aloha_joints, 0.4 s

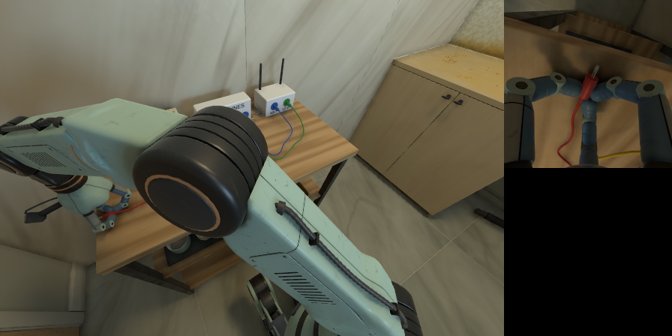R joints -46 31 66 -11 74 61, 443 413 1, -1 -1 -100, 98 -22 0, 8, tips 0 -16 131, 8 7 129, -7 6 128. Torso joints 22. Base. Camera 91 177 460, 56 -28 -78, -44 -90 0
[-0.806, 0.549, 1.145, -0.186, 1.291, 1.067, 0.05, 0.000, -0.016, 0.131, 0.008, 0.007, 0.129, -0.007, 0.006, 0.128, 0.022, 0.000, 0.000, 0.000]

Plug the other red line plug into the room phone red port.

[-0.796, 0.481, 1.136, -0.198, 1.327, 1.170, 0.00, 0.000, -0.008, 0.128, 0.004, 0.002, 0.126, -0.004, 0.002, 0.127, 0.022, 0.000, 0.000, 0.000]
